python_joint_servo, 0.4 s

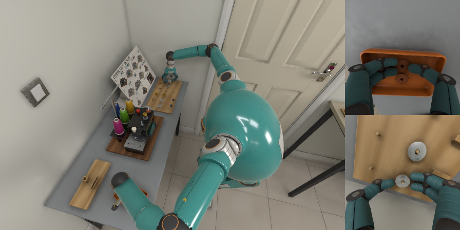R joints 82 90 -69 82 97 -73 -17, 519 -500 16, 0 -1 -100, 87 49 0, 30, tips 0 -24 129, 12 23 131, -12 23 131. L joints 75 103 -70 113 -88 63 19, 422 433 6, 1 1 -100, 98 -21 1, 20, tips 0 20 129, 12 -17 131, -12 -17 131. Torso joints 369. Base. Camera 179 618 918, 17 -64 -75, -95 -30 4
right.servo_j([1.428, 1.570, -1.199, 1.423, 1.687, -1.269, -0.303])
right.gripper.move(0.030)
right.move_thumb(0.000, -0.024, 0.129)
right.move_index(0.012, 0.023, 0.131)
right.move_middle(-0.012, 0.023, 0.131)
left.servo_j([1.317, 1.792, -1.220, 1.966, -1.541, 1.096, 0.332])
left.gripper.move(0.020)
left.move_thumb(0.000, 0.020, 0.129)
left.move_index(0.012, -0.017, 0.131)
left.move_middle(-0.012, -0.017, 0.131)
torso.move(0.369)
base.move(0.000, 0.000, 0.000)

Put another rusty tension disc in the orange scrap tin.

right.gripper.move(0.029)
left.servo_j([1.332, 1.813, -1.202, 1.977, -1.517, 1.122, 0.324])
left.gripper.move(0.030)
left.move_thumb(0.000, 0.024, 0.129)
left.move_index(0.012, -0.023, 0.131)
left.move_middle(-0.012, -0.023, 0.131)
